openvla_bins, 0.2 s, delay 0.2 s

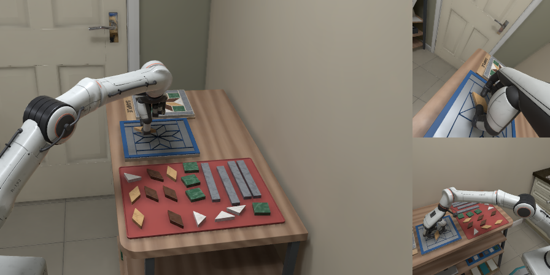R -219 -27 1709, -6 87 50, -21 -50 84, 13, tips 25 42 155, 25 89 157, 9 64 89, -15 61 79, -31 60 72. Base. Camera 891, 6 -86 -50

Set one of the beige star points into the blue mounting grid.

128 128 128 128 128 128 0 128 128 128 128 128 128 128 128 128 128 128 128 128 128 128 128 128 128
